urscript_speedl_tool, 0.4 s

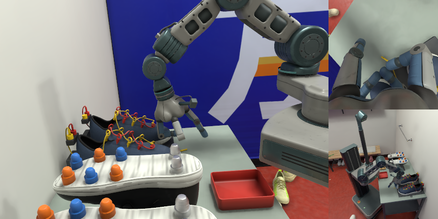R 34 387 756, 28 96 3, -96 28 -10, 59, tips 0 -76 165, 21 0 125, 0 2 124, -21 0 124. Base. Camera 433, -2 34 94, 100 7 0

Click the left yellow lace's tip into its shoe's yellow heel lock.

speedl(in_tool([0.000, 0.000, 0.000, 0.00, 0.00, 0.00]), a=5)
rq_move(141)
set_thumb([0.000, -0.043, -0.023])
set_index([0.000, 0.000, 0.000])
set_middle([0.000, -0.018, -0.009])
set_ring([0.000, 0.000, 0.000])
set_base([0.000, 0.000, 0.000])
